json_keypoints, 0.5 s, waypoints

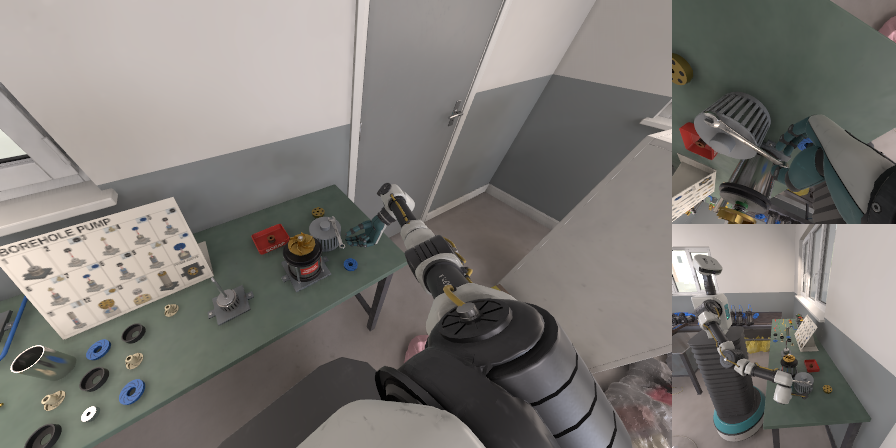R 483 -409 86, 28 95 -12, -4 -11 -99, 21, tips 15 29 125, 23 65 125, 6 65 125, -10 40 66, -22 39 60. Base. Head -35 45. Camera 62 -53 716, 57 -40 -71, -57 -82 0
{"arm": {"points": [449.1, -523.6, 100.3, 483.3, -406.9, 106.6, 481.9, -411.7, 65.4], "thumb": [15.3, 28.7, 124.5], "index": [23.4, 65.2, 125.4], "middle": [6.2, 65.1, 125.2], "ring": [-9.8, 40.4, 66.2], "little": [-21.6, 39.0, 59.9]}, "base": [0.0, 0.0, 0.000], "head": [-0.611, 0.786]}

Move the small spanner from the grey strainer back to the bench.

{"arm": {"points": [456.3, -497.3, 91.5, 490.5, -380.6, 98.0, 489.0, -385.3, 56.5], "thumb": [15.4, 28.4, 124.6], "index": [23.4, 65.4, 125.4], "middle": [6.2, 65.5, 125.2], "ring": [-9.8, 40.4, 66.3], "little": [-21.4, 39.0, 60.0]}}
